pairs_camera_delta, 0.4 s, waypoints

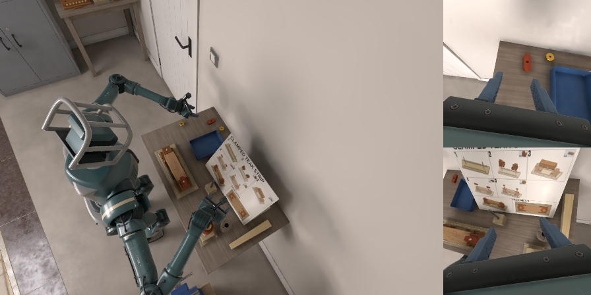R -12 252 1100, 29 -6 95, 79 58 -20, 82. L -167 -222 1525, 54 9 84, 43 83 -37, 54. Base. Camera 2189, 10 -46 -88

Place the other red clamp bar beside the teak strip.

R: position x=+0 y=+0 z=+0 | L: position x=+86 y=+38 z=+76 rotation rx=+1.7 ry=-1.7 rz=-7.6 | base forward=+0 left=+0 turn_left=+0.0
